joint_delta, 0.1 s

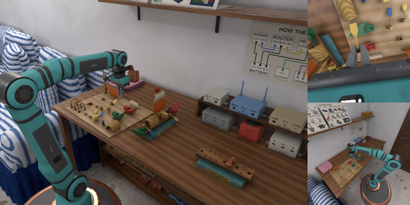R joints -9 -17 115 0 80 8, 486 70 964, 3 1 -100, -2 100 1, 11. Base. Camera -299 -938 1609, 63 61 -48, 69 -73 -1

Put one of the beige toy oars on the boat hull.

R592497477498527407489 B500500500
